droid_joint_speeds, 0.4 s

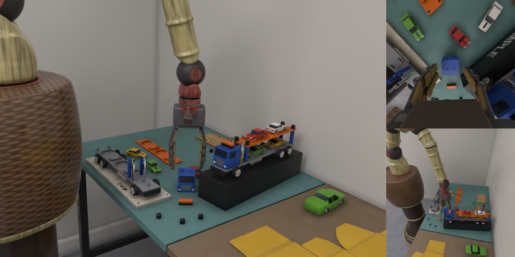R joints 28 27 52 86 1 15 -72, 458 -229 89, 0 0 -100, 67 -74 0, 72. Torso joints 399. Base. Camera -354 -944 573, 72 62 -33, 66 -75 4

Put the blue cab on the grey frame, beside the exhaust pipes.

[0.00, 0.15, 0.03, -0.10, 0.00, -0.07, 0.00, 0.45, 0.000, 0.000, 0.000, 0.000]
